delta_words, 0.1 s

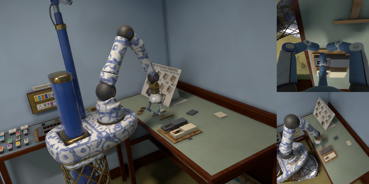R 40 679 1417, 1 100 -1, 100 -1 -5, 19, tips 0 -18 133, 16 9 133, -15 9 133. Base. Camera 760, -4 34 94, 99 13 0

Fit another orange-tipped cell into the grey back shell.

R left 33 away 62 ccw 19 close 1t500500500i500500500m500500500 B500500500
